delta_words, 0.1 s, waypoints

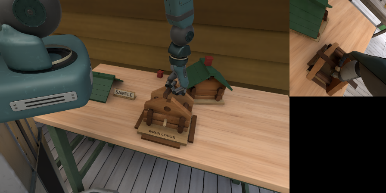R 97 391 608, -55 80 24, 74 60 -31, 0, tips 32 48 120, 23 69 99, 6 40 64. Base. Camera 1375, 1 57 82, 100 -2 0

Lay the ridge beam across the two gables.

R away 1 tipaway 0t502510495i500500500m499500505
